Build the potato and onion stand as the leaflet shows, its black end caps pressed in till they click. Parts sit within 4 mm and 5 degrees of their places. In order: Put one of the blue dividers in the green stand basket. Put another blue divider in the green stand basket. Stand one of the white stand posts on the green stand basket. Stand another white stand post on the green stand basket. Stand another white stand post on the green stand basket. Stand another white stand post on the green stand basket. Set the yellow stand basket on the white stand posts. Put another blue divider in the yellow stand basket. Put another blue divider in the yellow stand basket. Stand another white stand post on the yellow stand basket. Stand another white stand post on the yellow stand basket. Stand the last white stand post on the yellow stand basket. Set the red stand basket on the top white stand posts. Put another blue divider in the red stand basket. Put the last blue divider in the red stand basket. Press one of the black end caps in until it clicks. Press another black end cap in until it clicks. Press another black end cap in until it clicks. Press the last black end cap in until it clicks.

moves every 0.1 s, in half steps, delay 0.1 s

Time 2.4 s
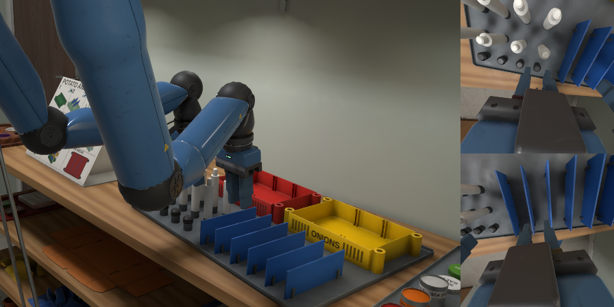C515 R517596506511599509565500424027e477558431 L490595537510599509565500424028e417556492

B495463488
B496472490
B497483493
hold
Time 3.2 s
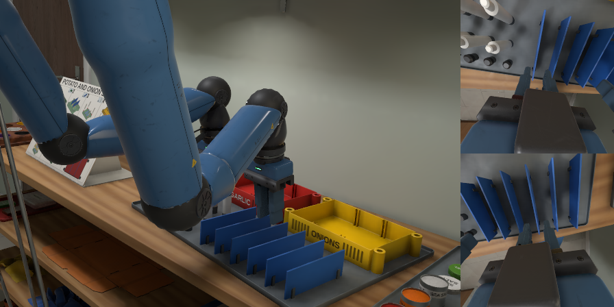C515 R527596493511599509563500422027e485558419 L501596526511599509563500422028e427556482

hold
hold
hold
hold
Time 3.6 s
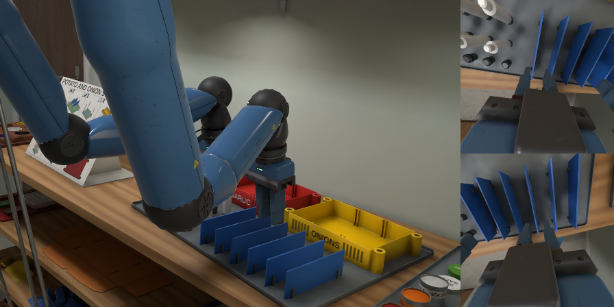C515 R528596492511599509563500422027e486558419 L502595524511599509563500422028e427556482

R500516506 L500518506
R505536510 L506538511
R513562515 L513562515
R519578521 L517578519
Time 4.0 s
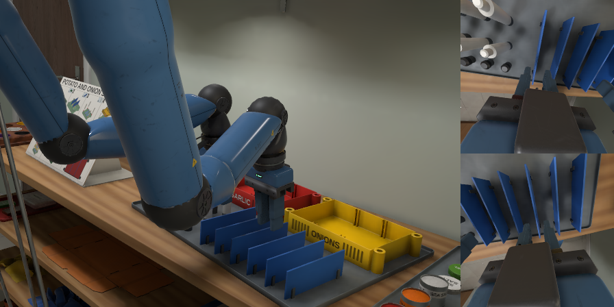C515 R528603495511599509563500422027e486557419 L503604527511599509563500422028e428556482

R516564518 L515564517
R509536511 L509538511
R502514504 L503514506
R500502500 L499502501
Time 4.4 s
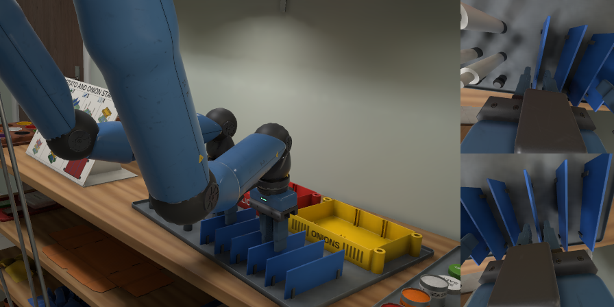C515 R531613498511599508563500422027e487556421 L505614530511599509562500422028e430554484

hold
R500498500500500500472 L500498500500500500472
L501500499
R500500500
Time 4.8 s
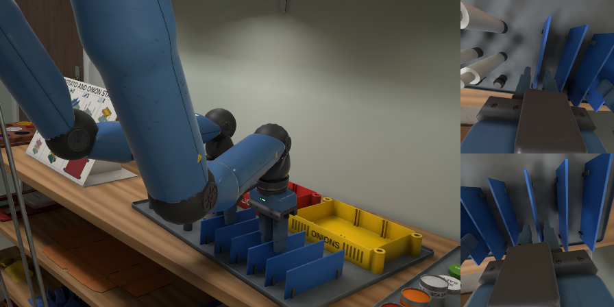C515 R531613498511599509563500422027e487556422 L505613529511599509562500422024e430554484

L500500500
hold
hold
hold
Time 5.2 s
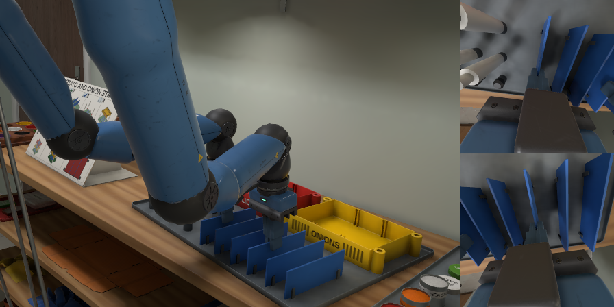C515 R531613498511599509563500422003e487556422 L505614530511599509562500422003e430554484

hold
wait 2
R500486500 L500486500
R500472500 L500472500
R500456500 L499456499
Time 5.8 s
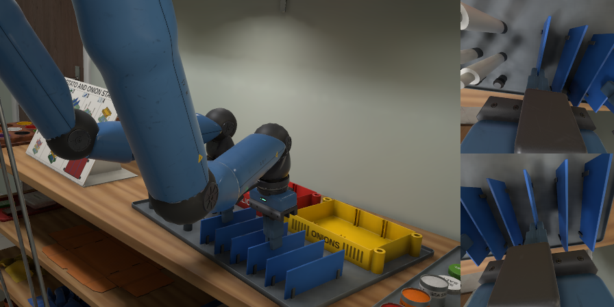C515 R531611498511599509563500422003e487556422 L505611530511599509562500422003e430554484

R503446500 L499444499
R517452500500496500500 L500444500
R538462500500492500500 L500444503
R562456501500488500500 L498436520
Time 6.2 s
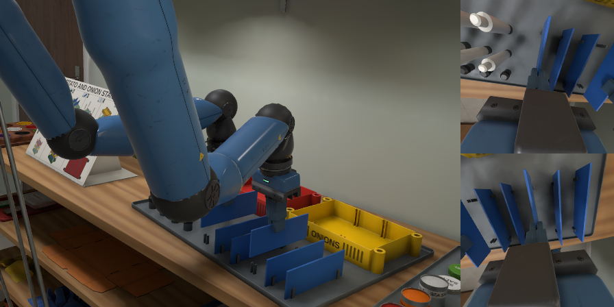C515 R534601498511599509564500424003e490555423 L505600530511599509563500422003e431554485

R582444501499486501500 L495428543500502500500
R592436502500484500500 L495434569
R592436502500482500500 L491446591500504500500
R589436502499482499500 L490452598500506500500
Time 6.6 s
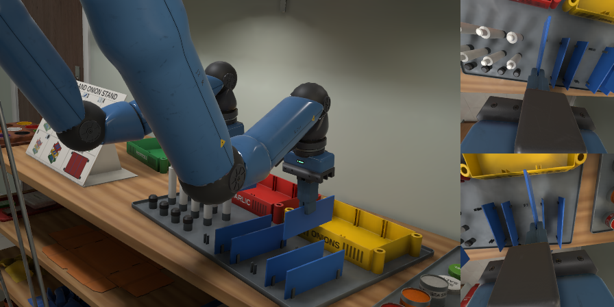C515 R552589498509599510573500431003e502547430 L504585541511599509562500421003e435548494

R589434502499484499500 L490452601500504500500
R588436501501484499500 L490450601500504500500
R582442501501484499500 L488452597
R558458500500490500500 L492462575501502499500
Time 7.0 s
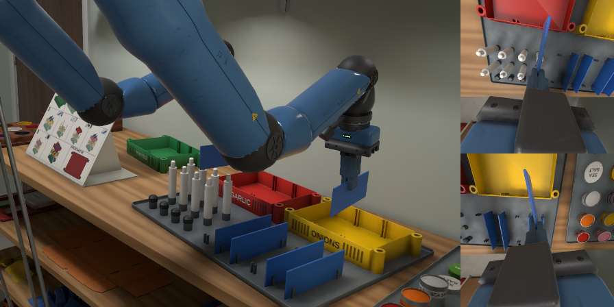C515 R571575498508599511581500442003e516535435 L502575564511599507559499419003e439537508

R531476499500494500500 L494474552501502499500
R511490500 L496486527
R501496499
hold
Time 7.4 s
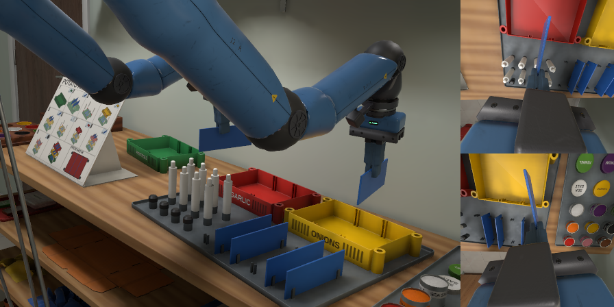C515 R578571499507599511584500445003e519531436 L501570574512599507558499418003e440532513

R499498499
hold
hold
hold
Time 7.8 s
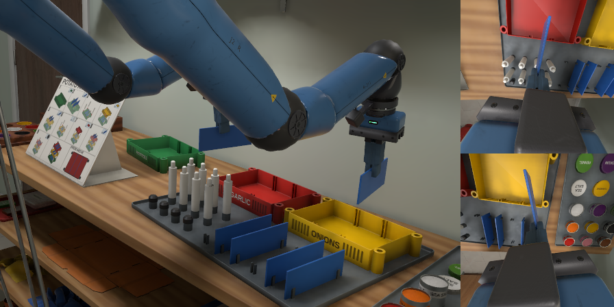C515 R578570498508599512584500445003e519532436 L501570573512599508558499418003e440532513

L501498499
hold
hold
hold
B501501500
